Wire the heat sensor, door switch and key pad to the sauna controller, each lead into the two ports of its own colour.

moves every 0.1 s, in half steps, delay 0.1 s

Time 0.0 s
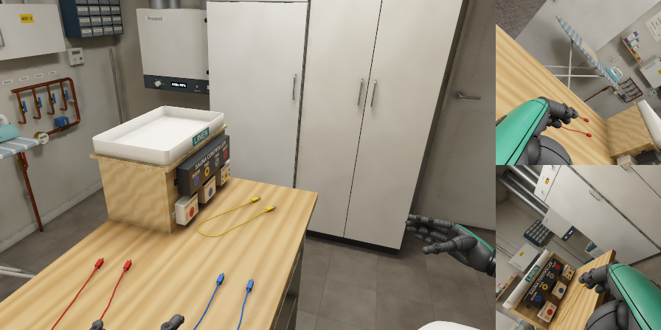C526 R597615405401501517517502599096t515488623i521606624m504606625r487607622l472604602e659650297 L461604333507513599597478496096t515512623i521394624m504394625r487393622l472396602e446648233

hold
R500496498 L500494500
R502486498e500508508 L502484498e510506514
R502474498e500508512 L504472496e520506519
R504462498502500502500e504494512 L504460496502500502500e526494513
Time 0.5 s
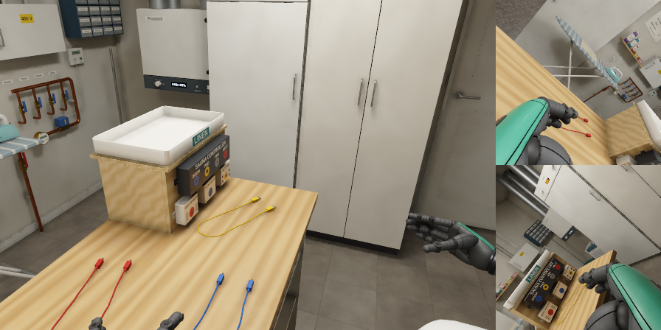C526 R597613404401501517517502599096t515488623i521606624m504606625r487607622l472604602e658651298 L461602333508513599597478495096t515512623i521394624m504394625r487393622l472396602e447648234

R502456496e506482512 L504454498e526484511
R500448498e508476516 L502448498e526476517
R498448500e510472516 L500446500e526472517
R500454500e508468512 L500454502e524472509
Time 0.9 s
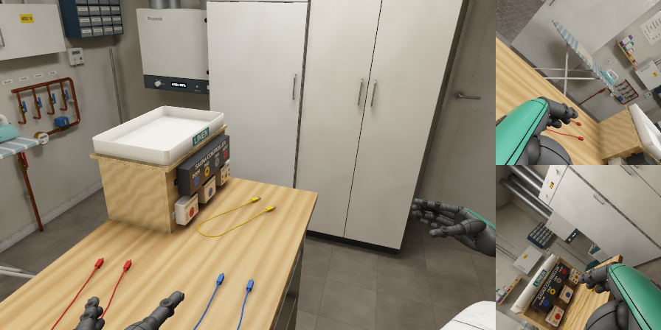C526 R598601404401500517517501599096t515488623i521606624m504606625r487607622l472604602e660646302 L462590333508513599598479495096t515512623i521394624m504394625r487393622l472396602e453643239

R500458500e508468508 L500458500e522472501
R500460500e508468508 L500460498e522472501
R500458500e506468508 L500458500e522470503
R500458500e506466508 L500458502e522470503
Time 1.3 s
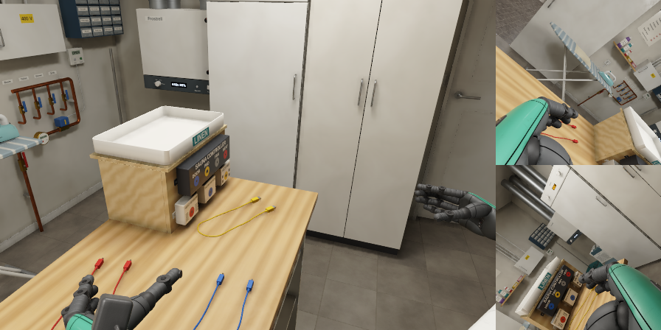C526 R598592404401500517517501599096t515488623i521606624m504606625r487607622l472604602e662640304 L462580333508513599598479495096t515512623i521394624m504394625r487393622l472396602e458637239

R498462500e506466506 L498462502e522470499
R498462500e504468506 L498462500e520470501
R500458500e504468510 L500460500e520470505
R500462500e504468508 L500462500e520470503
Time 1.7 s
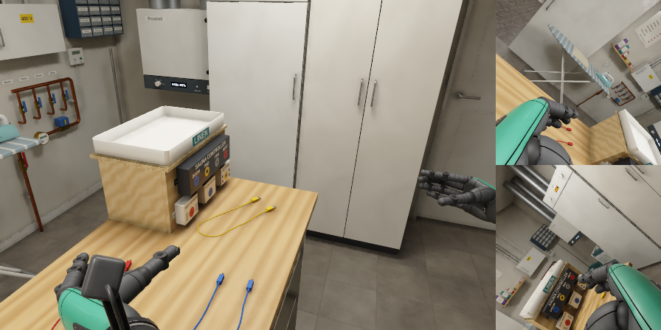C526 R598584404401500517517502599096t515488623i521606624m504606625r487607622l472604602e662634305 L462573333508513599598479495096t515512623i521394624m504394625r487393622l472396602e462632240

R498460500500500498500e502468510 L500460502e522470507
R498460500e502470510 L498460500e522470505
R500460500e500470510 L498460500e522470507
R500462500e498470508 L498464500e522472507
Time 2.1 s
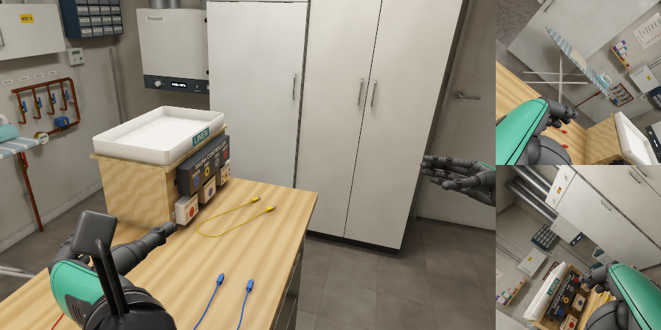C526 R598576404401501517517501599096t515488623i521606624m504606625r487607622l472604602e663628307 L462564333508513599598479495096t515512623i521394624m504394625r487393622l472396602e466625241

R498460500e498472510 L500462502e524472511
R498460502e496474512 L498462502e526474515
R498466502e492478510 L498468502500500498500e530478515
R498476500e488482504 L498478502e532486509
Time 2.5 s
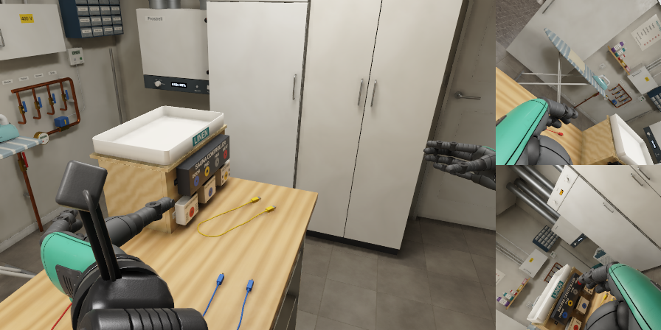C526 R597567405401501517517502598096t515488623i521606624m504606625r487607622l472604602e662621310 L461556333508513599597478495096t515512623i521394624m504394625r487393622l472396602e473618244

R498488500498500498500e488496506 Le530498513
hold
R500500500500500500500
hold
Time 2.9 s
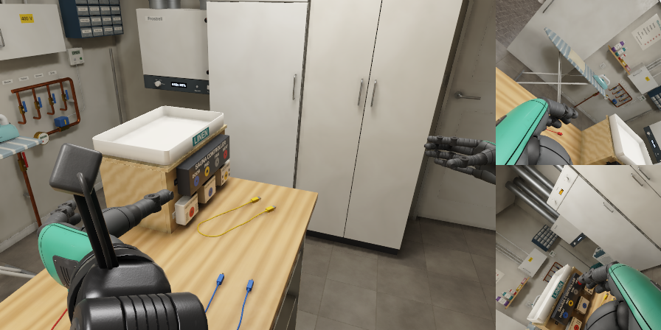C526 R597566405402501517517502598096t515488623i521606624m504606625r487607622l472604602e660620310 L461555333508513599597478495096t515512623i521394624m504394625r487393622l472396602e477618245

hold
hold
Lm500501500
R500498500 Li498500500m500515500r500508501l500501501
Li496500500m500547485r500538496l502520507
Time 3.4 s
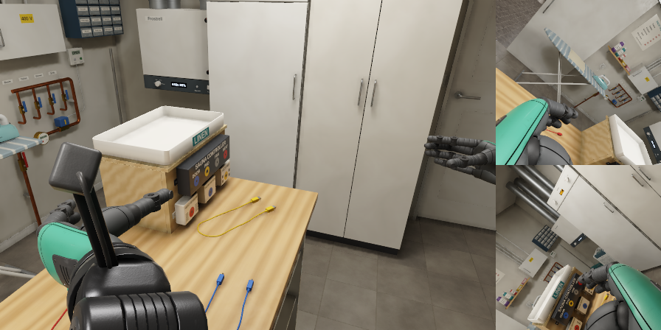C526 R597565404401501517517502598096t515488623i521606624m504606625r487607622l472604602e660620310 L461555333508513599597478495096t515512623i521394624m504394625r487393622l472396602e476618245

Li495500500m501556465r502563471l505552499
Lm502543453r502555450l507563472
Li498500500m502519463r502529450l505543453
Lr501506471l502516460
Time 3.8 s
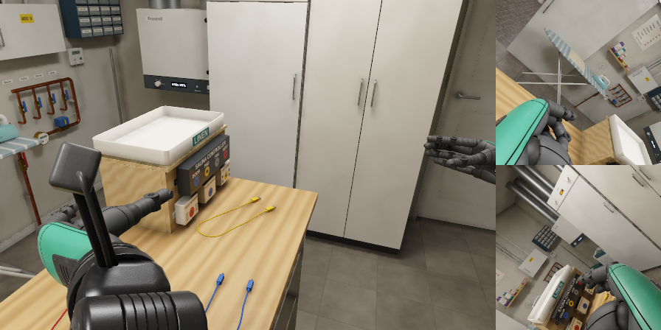C526 R597565405401501517517502598096t515488623i521606624m504606625r487607622l472604602e660620310 L461555333508513599597478495072t515512623i516396624m506455581r489460577l479461580e476618245

Ll500500483
Lr501499497l501500497
L494504492t500495501i499505501m500500499l501499497
L487514478t500489501i499511501
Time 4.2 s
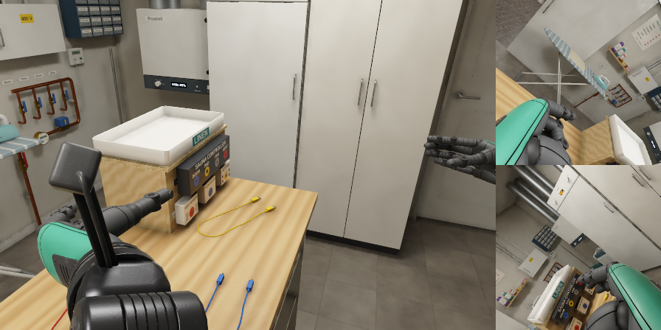C526 R597565405401501517517502598096t515488623i521606624m504606625r487607622l472604602e660620310 L461555333508513599597478495070t515511623i515396624m506457575r490460566l479462562e476618245

L475532457496502500500t500488501i500511501
L462550435494504502500t500487500i500512500l500500499
L452560421490508504500t500488500i500513500
L450562415486510506500t500487500i500513500
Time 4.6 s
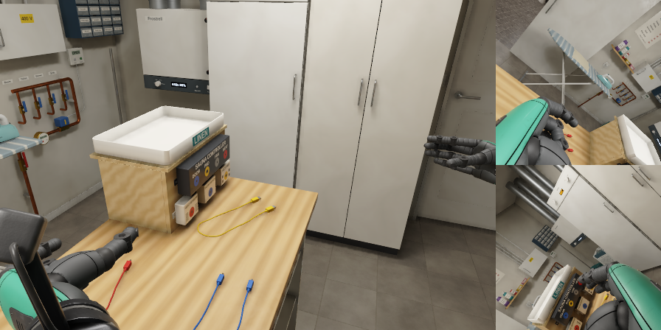C526 R597565405401501517517502599096t515488623i521606624m504606625r487607622l472604602e660620310 L454565320510518598597479493046t515496624i515412625m506456574r491459566l479461560e478626230

L450560417486510508500t500486500i500513500
L450560419486510508500t500488500i500512500
L450560419484510508500t500490500i500505500
L450562419484510508500t500498500i500505500
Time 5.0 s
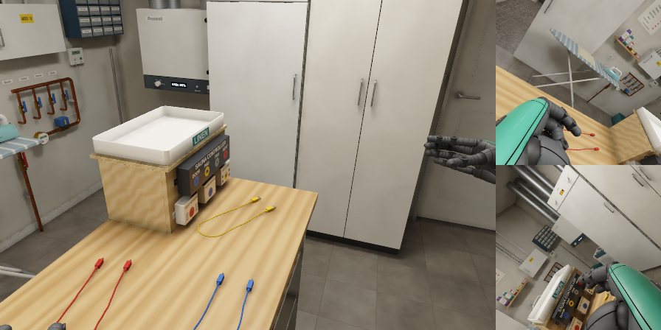C526 R597565405401501517517502599096t515488623i521606624m504606625r487607622l472604602e660620310 L443579302517529594598483488024t515481624i515426625m506457574r491459566l479461560e484630210

L450562419486512508500t500499500i500503500
L448562419486512508500t500502500i500501500
L448562419486510508500t501487498i502512498m500500499r500500499l500500499
L450562419486510508500t500498500i500501500m500500501r499500500
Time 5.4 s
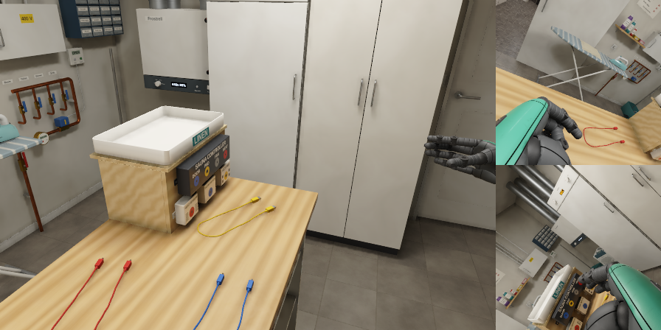C526 R597565405401501517517502599096t515488623i521606624m504606625r487607622l472604602e660620310 L434591286522539590597486482023t515480624i515428625m506457574r491459566l479461560e490632200

L452562419486510508500t501490498i501509498m500500499r500500499
L450562419484510510500t499504501i498495501m500500501r500500501
L450564421484510510500i499496501
L450564421486512510500l500500501
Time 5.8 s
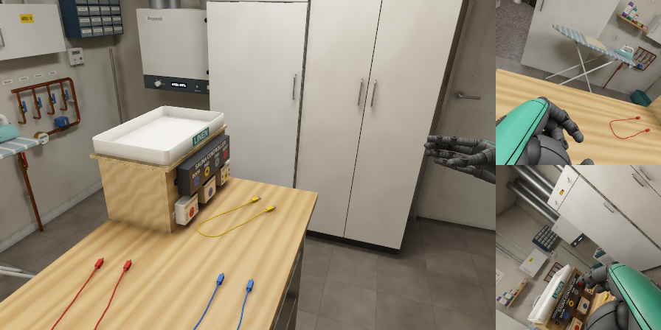C526 R597565405401501517517502598096t515488623i521606624m504606625r487607622l472604602e660620310 L423606266526551582596490475016t515475624i515431625m506457574r490459566l479461559e495631191

L450562419486512510500
L452562419486510510500
L452562419486510510500
L452562419486510512500
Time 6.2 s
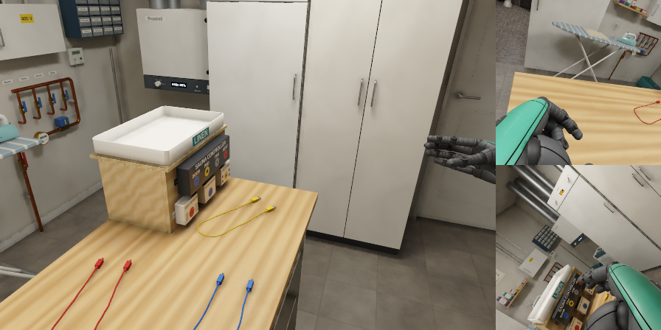C526 R597565405401501517517502598096t515488623i521606624m504606625r487607622l472604602e660620310 L412620248529560574594494467019t515477625i515429626m506457575r490459567l478461560e495629187

L450562421488510512500
L450562421488510512500
L452562421486512512500
L452564419486510512500
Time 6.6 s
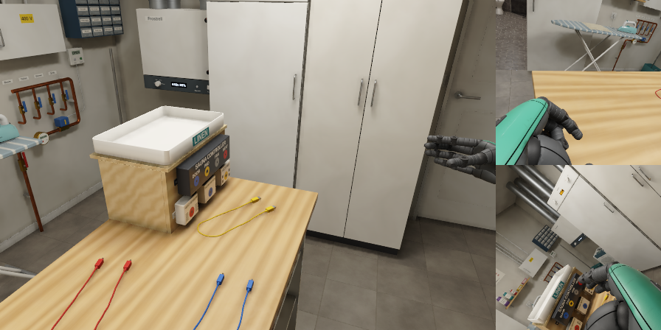C526 R597565405401501517517502598096t515488623i521606624m504606625r487607622l472604602e660620310 L402634230530569566592498460020t515478625i515429626m506457575r490459567l478461560e490624185

L454560423488508510500
L460552431492506506500
L469540447496502504500
L479528465
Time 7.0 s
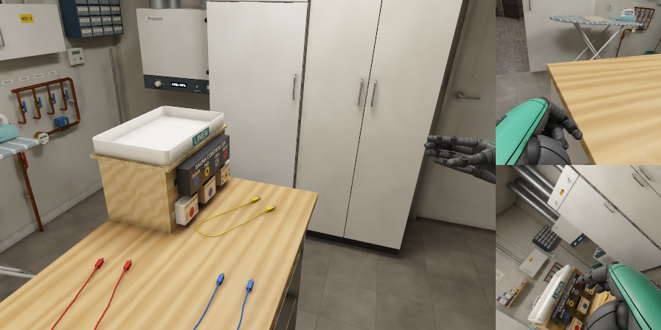C526 R597565404401501517517502598096t515488623i521606624m504606625r487607622l472604602e660620310 L394645216530574561590500456020t515478625i515429626m506457575r490459567l478461560e484618185

L489516480
L494506492
L500502498498500500500
L500500500
